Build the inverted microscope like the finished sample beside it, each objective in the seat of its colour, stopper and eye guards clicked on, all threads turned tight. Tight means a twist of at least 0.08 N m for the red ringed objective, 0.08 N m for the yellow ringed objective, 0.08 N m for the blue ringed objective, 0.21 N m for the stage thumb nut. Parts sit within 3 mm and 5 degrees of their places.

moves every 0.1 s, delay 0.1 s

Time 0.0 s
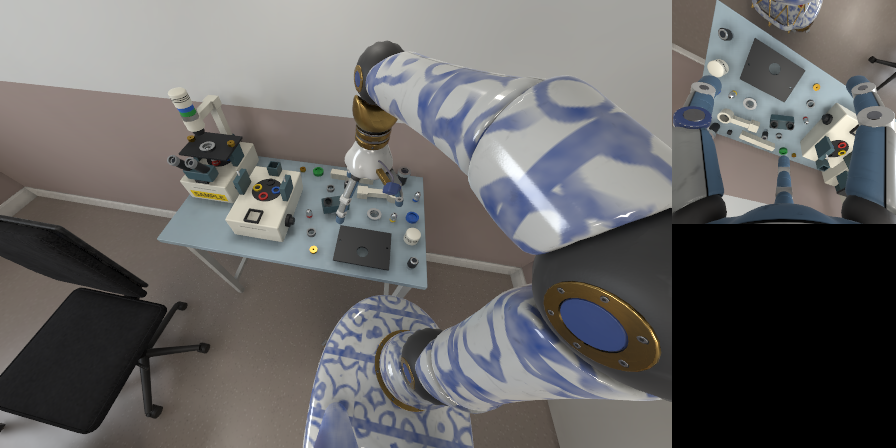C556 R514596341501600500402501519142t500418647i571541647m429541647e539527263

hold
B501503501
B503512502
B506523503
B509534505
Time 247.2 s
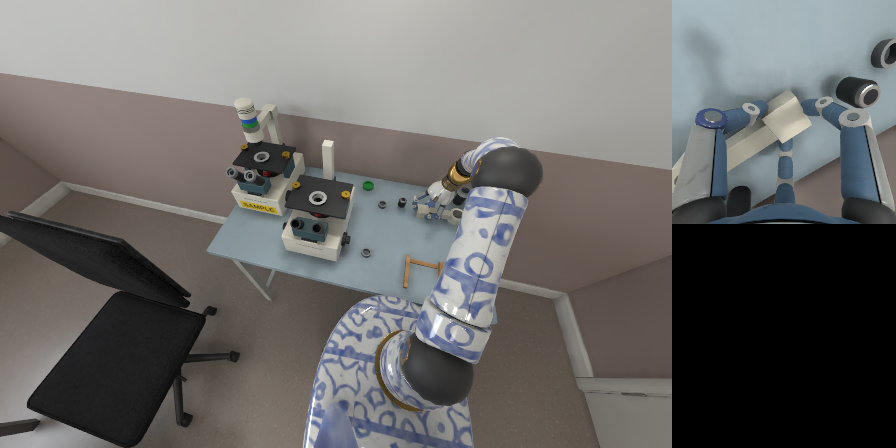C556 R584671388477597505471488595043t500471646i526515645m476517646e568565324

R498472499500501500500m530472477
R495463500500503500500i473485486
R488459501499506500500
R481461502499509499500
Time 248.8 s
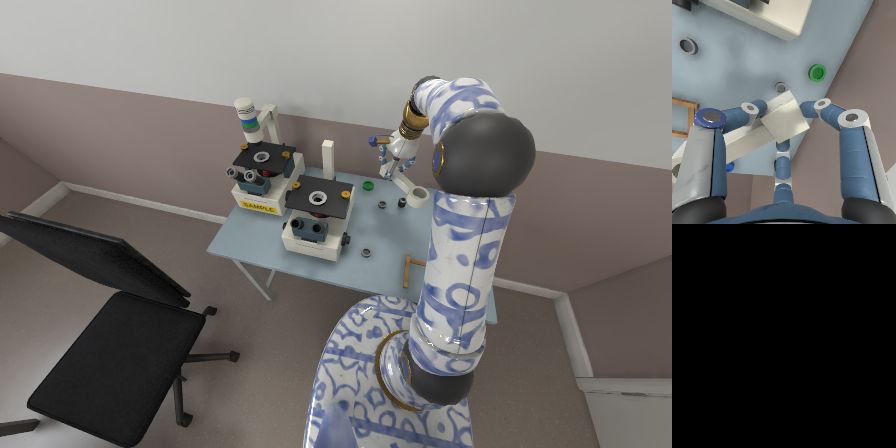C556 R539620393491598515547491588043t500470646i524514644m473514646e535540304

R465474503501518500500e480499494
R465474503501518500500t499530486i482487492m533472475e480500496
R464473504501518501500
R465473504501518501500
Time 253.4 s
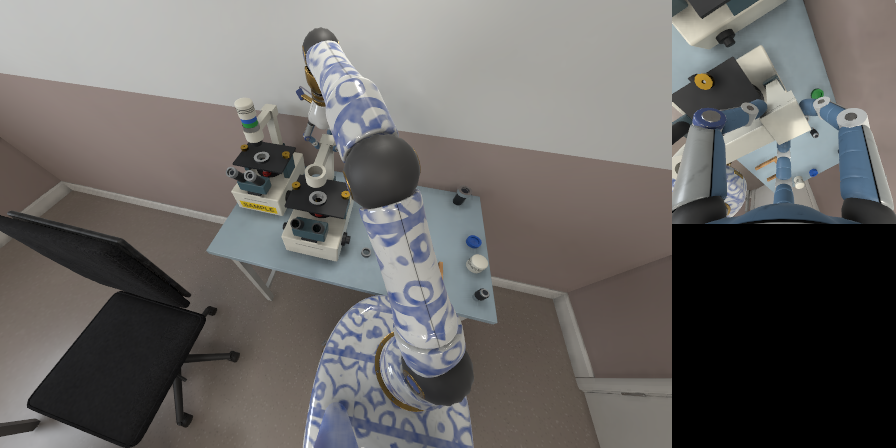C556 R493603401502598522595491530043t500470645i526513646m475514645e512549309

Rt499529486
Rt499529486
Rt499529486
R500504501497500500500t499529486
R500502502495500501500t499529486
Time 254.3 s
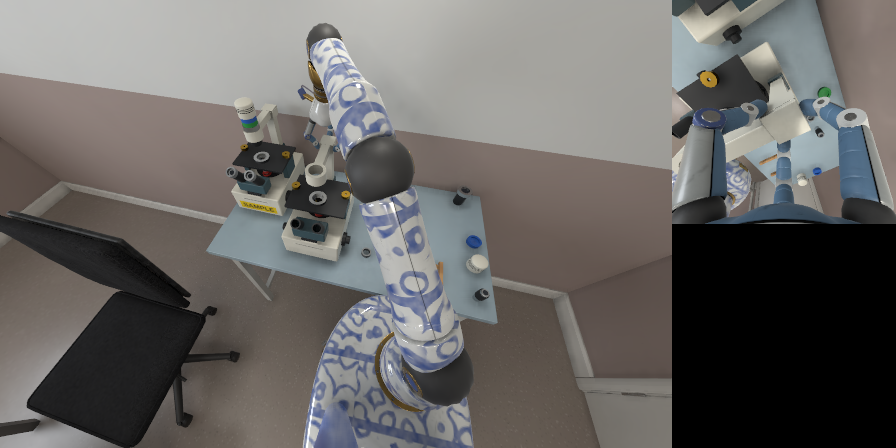C556 R493604402500599513595496530043t500470645i525513646m474515645e513554315

R500503499t499529486
R500503500t499529486
Rt499529486
Rt499529486
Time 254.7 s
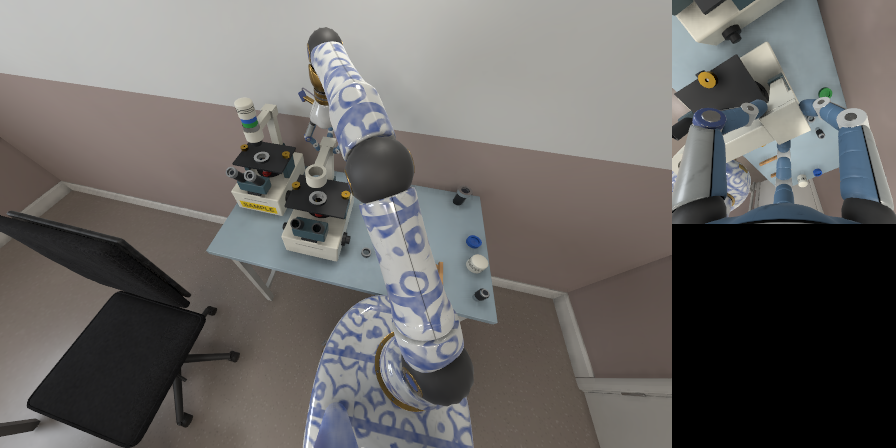C556 R493606402500599514595496531042t500470645i525513645m474515645e513554315

Rt499529486
Rt499529486
Rt499529486
R500501500t499529486
Rt499523491i488493496m526478484
Rt500508498i496498499m509491497
Rt500499500i501500500m500500501
R500501500i501501500m499500500
Rt500499500i501501500m499500500
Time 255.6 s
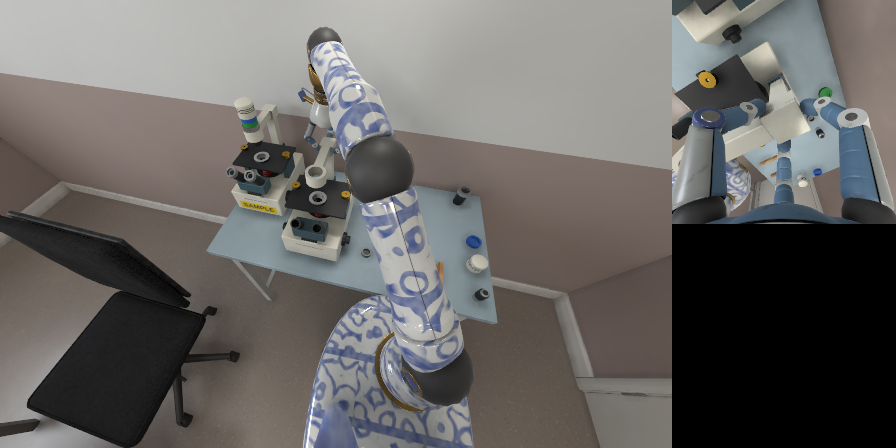C556 R493606402500599513595496531046t500468646i526514646m473516646e513555315

Rt500499500i502501500m499500500
Rt500495500i506504500m495502500
Rt500487500i511507500m488506500
Rt500486500i511507500m488507500
Rt500492500m492505500
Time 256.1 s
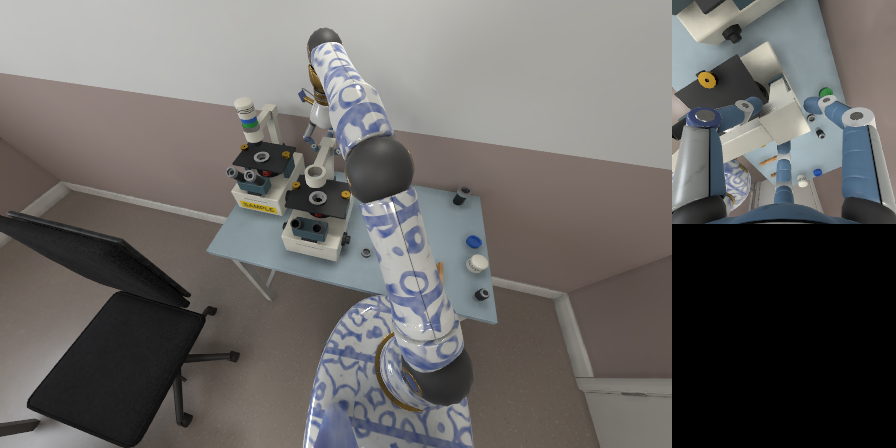C556 R493606402500599513595496531065t500458646i534519646m465520646e513555315

Ri504503500
hold
hold
Rt500500501
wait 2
R500492500
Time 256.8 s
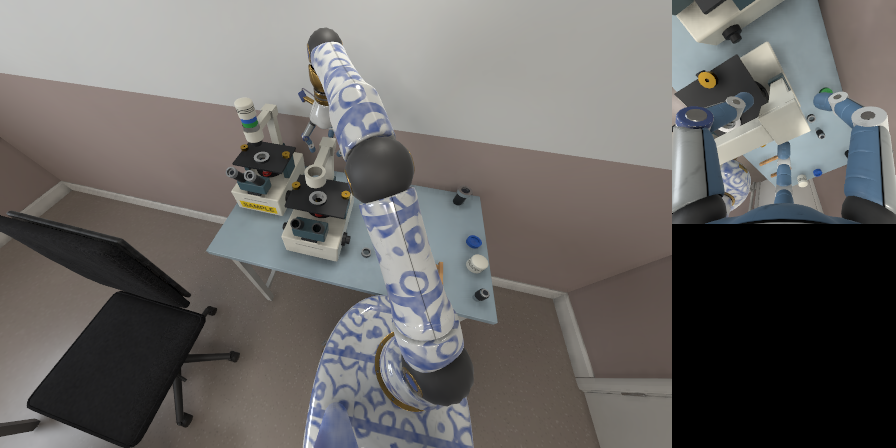C556 R493606402500599513595496531077t500453647i540523646m460523646e513555315

R501483500
R504474500
R508469500500499500500
R517477501500497499500
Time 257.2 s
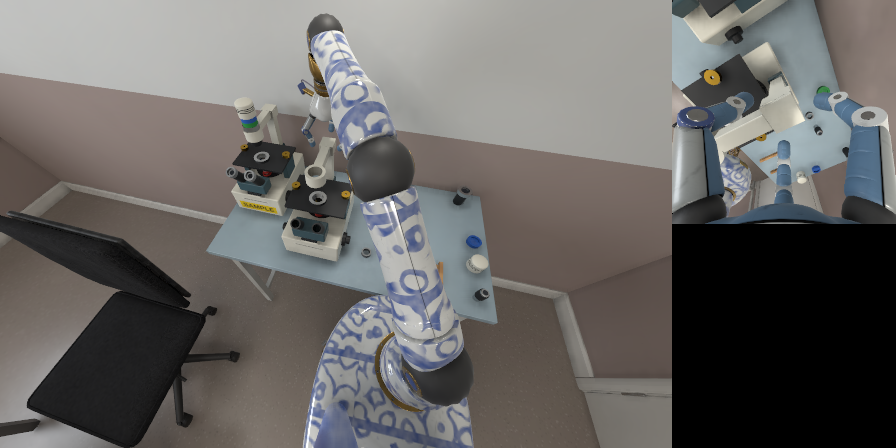C556 R494599402500599513595496531077t500453647i540523646m460523646e514556317

R527489501500496499500
R538503501500495499500
R545514501500494498500t500503500i498499501m502499501
R548520501500494498500t500504499i496498500m504497500
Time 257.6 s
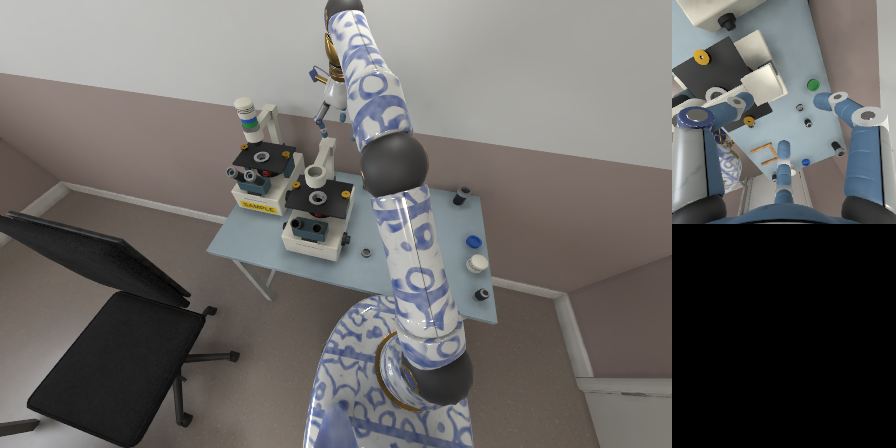C556 R505594402500599513593495536077t500453647i540523646m460523646e519553316

R549521501500493498500t500514497i483490496m517490496
R549520501500493497500t500502500i498499500m502499500
R549520501500494497500
R549521501500494498500
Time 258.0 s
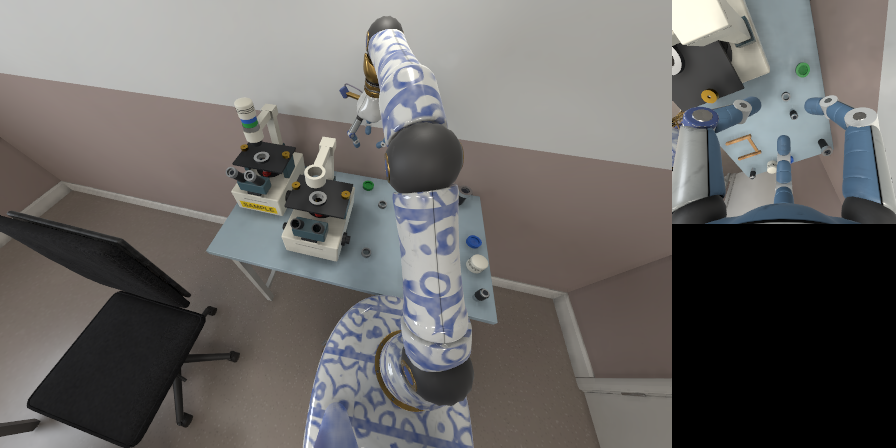C556 R526603402502599513589492546055t500463645i530517645m470517645e527548313

R549521501500493498500
R549521502501493498500
R548521502501493498500
R549520501500493497500
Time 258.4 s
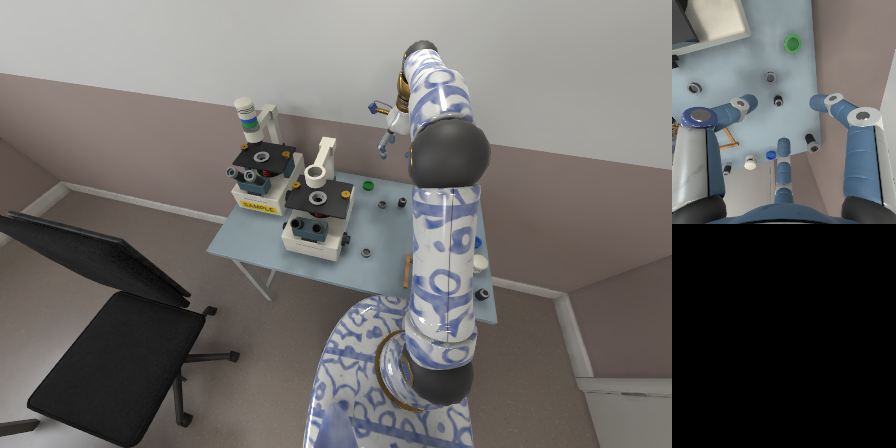C556 R548612403503599513583490555068t500458647i536521646m464521646e535547314

R549520501500494497500e515507509
R548521501500494498500
R548521501500493498500
R549521501500493498500
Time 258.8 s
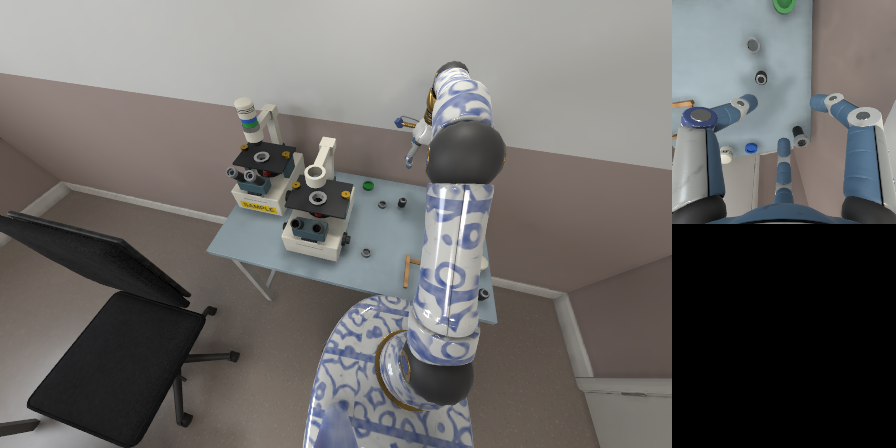C556 R570622403505599513577488563068t500458647i536521646m464521646e543550318

R549521501500493497500
R549520502501493497500
R549520502501494498500
R549521501500494498500
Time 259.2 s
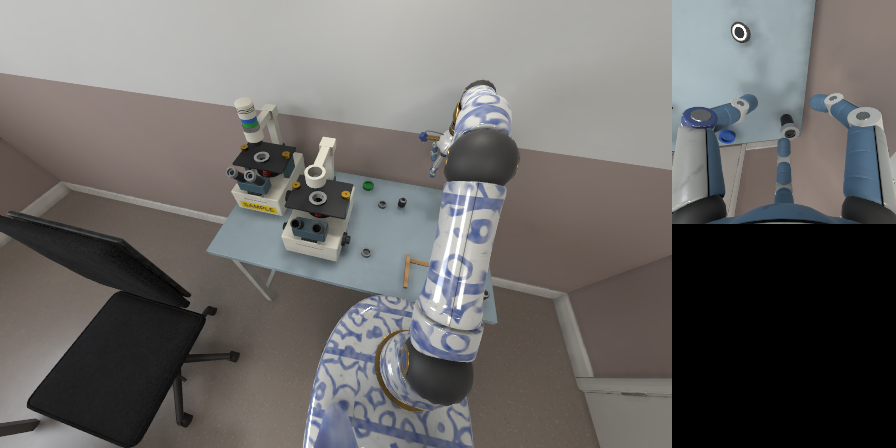C556 R595632404506599514568485572068t500458647i536521646m464521646e557559323

R548521501500493497500
R547520501501493497500
R545519501501494498500
R535518501500496499500
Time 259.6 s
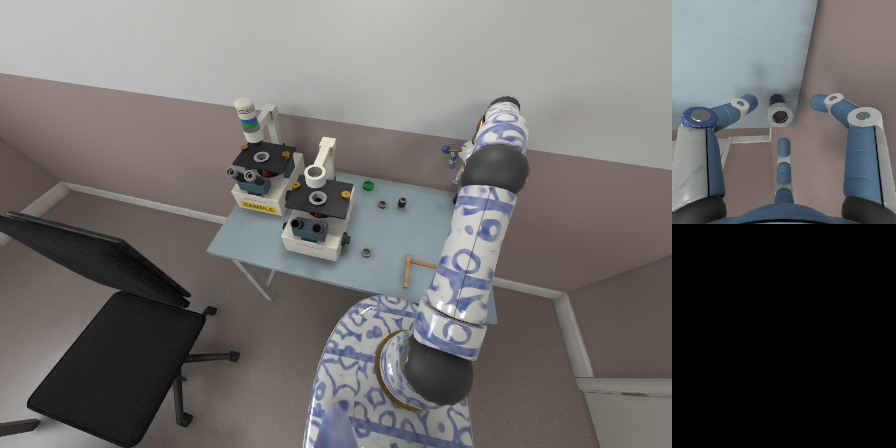C556 R616641404508599514560484579068t500458647i536521646m464521646e569570327

R524517501500497499500
R512512501
R504508500501499499500
R501504500
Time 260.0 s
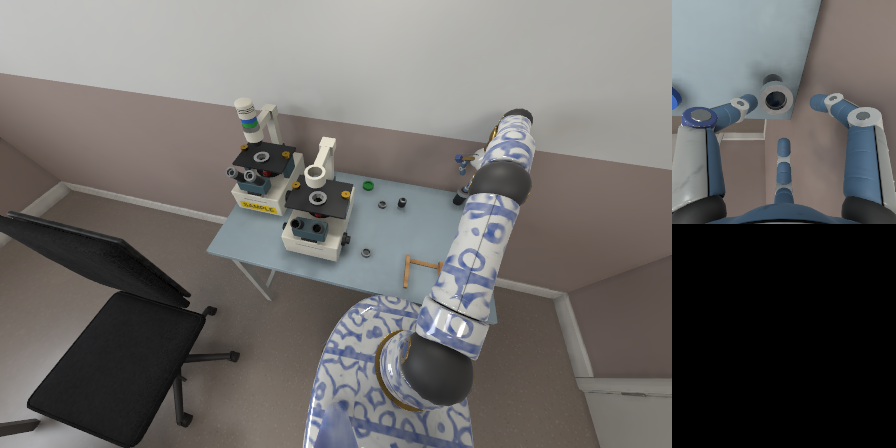C556 R625648404508599515556483581068t500458647i536521646m464521646e574576328

R500502500
hold
hold
hold
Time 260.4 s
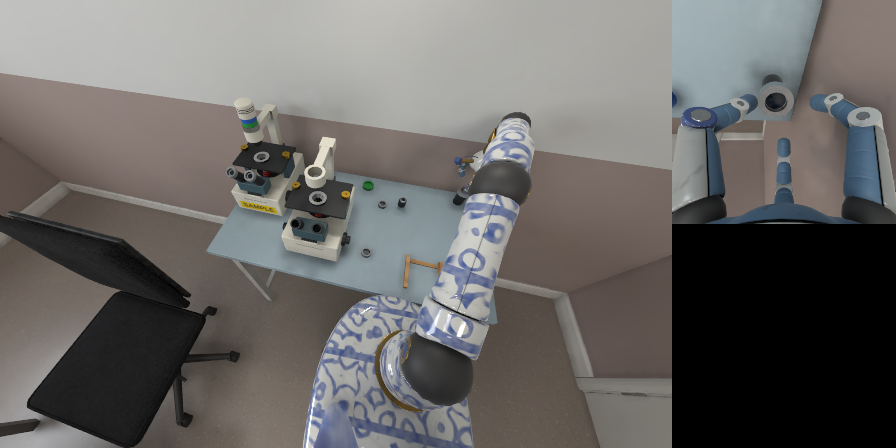C556 R625649404509598515556483581068t500458647i536521646m464521646e574576328

R499507498
R499515496
R499518496
R499519498t500502500i499499500m502499500
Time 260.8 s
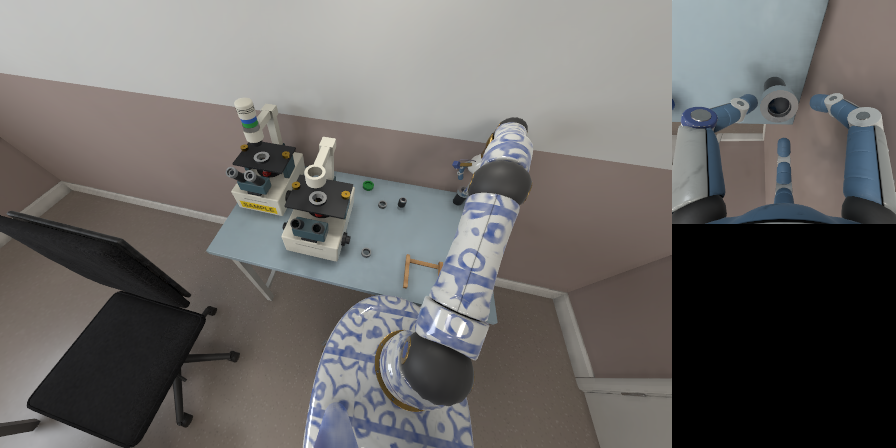C556 R625653403509598515556483581068t500458647i536521646m464521646e574576328

R499515499t500506499i492496499m508496499
R500509500t500502500i499499500m502499500
R500504500
hold
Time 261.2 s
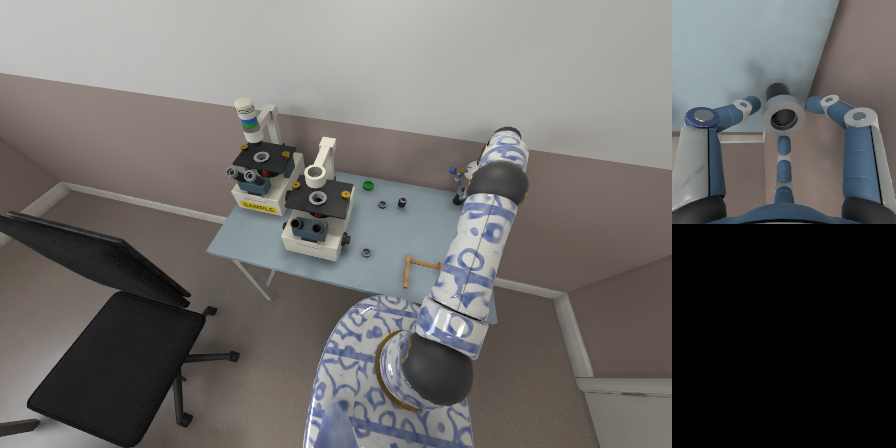C556 R625659403509598515556483581060t500461646i533519646m468519646e574577329

hold
Rt500503500i498499500m502499500
Rt500505500i496498500m504497500
Rt500505500i496498500
Rt500505500i496498500m504498500
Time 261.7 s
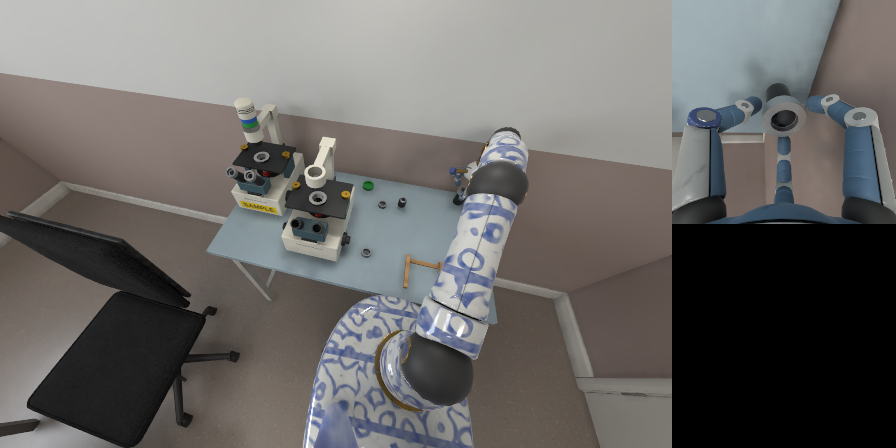C556 R624659403509598515556483581056t500464647i532518646m469518646e574577329

Rt500505500i496498500m504498500
Rt500505500i496498500m504498500
Rt500499500i496498500m504498500
Rt500505499i495497499m505497499
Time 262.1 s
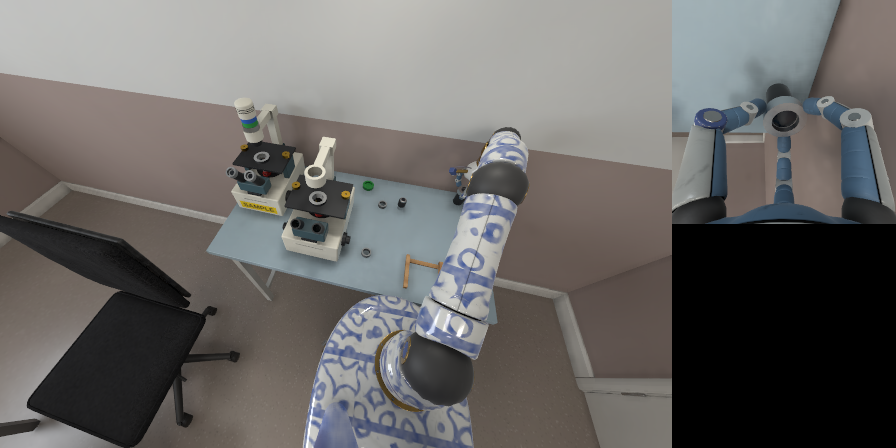C556 R624659403509598515556483581048t500469647i528516647m472516647e574577329

Rt500515495i483490493m517490493
Rt500525489i472485485m528484485
Rt500526488i469483483m531482482
hold
